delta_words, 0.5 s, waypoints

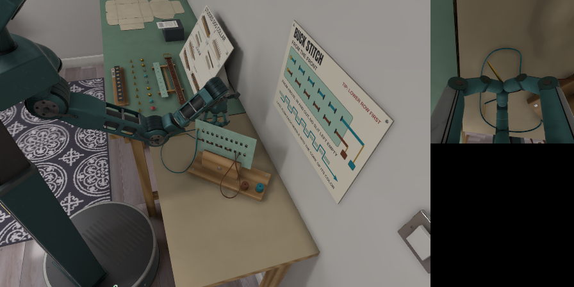R 34 832 862, 0 100 0, -5 0 -100, 2, tips 0 -8 137, 10 6 137, -8 4 137. Base. Camera 889, 3 74 67, 100 -4 0

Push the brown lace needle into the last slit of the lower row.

R up 37 cw 7 close 2t500508493i485491489m513493489 B500500500
